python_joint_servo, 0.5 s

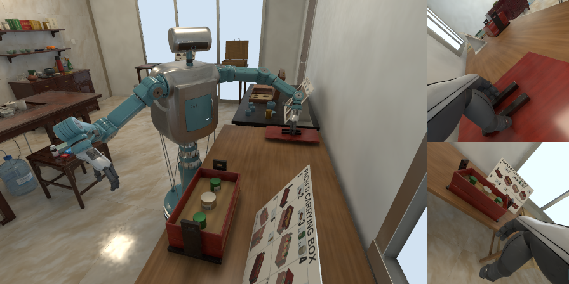R joints -6 56 54 88 77 -93 -42, 346 -621 173, -1 -1 -100, 96 27 -1, 73, tips 15 3 124, 21 90 126, 4 91 125. L joints 85 69 -105 61 141 -58 -91, 485 483 47, 0 0 -100, -49 87 0, 46, tips 15 -17 124, 21 -78 125, 3 -79 125. Torso joints 279. Base. Camera 1078 -770 664, -65 60 -47, 69 72 -3
right.servo_j([-0.106, 0.980, 0.950, 1.532, 1.346, -1.619, -0.734])
right.gripper.move(0.073)
right.move_thumb(0.015, 0.003, 0.124)
right.move_index(0.021, 0.090, 0.126)
right.move_middle(0.004, 0.091, 0.125)
left.servo_j([1.488, 1.205, -1.824, 1.070, 2.463, -1.007, -1.591])
left.gripper.move(0.046)
left.move_thumb(0.015, -0.017, 0.124)
left.move_index(0.021, -0.078, 0.125)
left.move_middle(0.003, -0.079, 0.125)
torso.move(0.279)
base.move(0.000, 0.000, 0.000)

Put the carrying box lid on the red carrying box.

right.servo_j([-0.107, 0.981, 0.953, 1.532, 1.347, -1.621, -0.734])
right.move_index(0.021, 0.091, 0.125)
left.servo_j([1.793, 1.368, -2.014, 1.727, 1.986, -0.668, -0.762])
left.gripper.move(0.031)
left.move_thumb(0.017, -0.046, 0.116)
left.move_index(0.020, -0.059, 0.121)
left.move_middle(0.004, -0.067, 0.122)
